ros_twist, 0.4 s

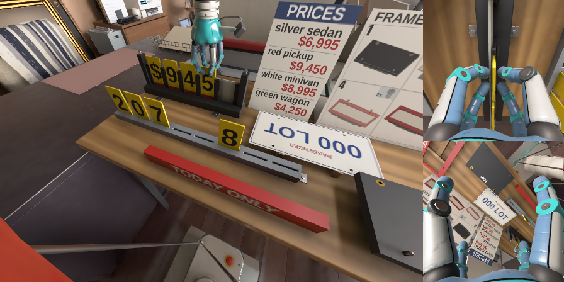R 329 -300 496, 0 0 -100, 0 100 0, 126, tips 0 -73 123, 72 0 123, 0 72 123, -72 0 123. L 554 225 128, 0 -1 -100, -70 -72 0, 19, tips 0 17 123, 16 0 123, 0 -16 123, -16 0 122. Base. Head 24 50. Camera 146 31 322, 59 26 -77, 41 -91 0

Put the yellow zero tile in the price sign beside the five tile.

right_twist: {linear: {x: 0.000, y: 0.000, z: 0.000}, angular: {x: 0.00, y: 0.00, z: 0.00}}
right_gripper: {position: 0.126}
right_thumb: {thumb_x: 0.000, thumb_y: 0.000, thumb_z: 0.000}
right_index: {index_x: 0.000, index_y: 0.000, index_z: 0.000}
right_middle: {middle_x: 0.000, middle_y: 0.000, middle_z: 0.000}
right_ring: {ring_x: 0.000, ring_y: 0.000, ring_z: 0.000}
left_twist: {linear: {x: 0.000, y: -0.001, z: 0.031}, angular: {x: 0.00, y: 0.00, z: 0.00}}
left_gripper: {position: 0.029}
left_thumb: {thumb_x: 0.000, thumb_y: 0.005, thumb_z: -0.001}
left_index: {index_x: 0.003, index_y: 0.000, index_z: -0.001}
left_middle: {middle_x: 0.000, middle_y: -0.007, middle_z: 0.000}
left_ring: {ring_x: -0.004, ring_y: 0.000, ring_z: -0.001}
cmd_vel: {linear: {x: 0.000, y: 0.000}, angular: {z: 0.000}}
head: {pan: 0.00, tilt: 0.00}
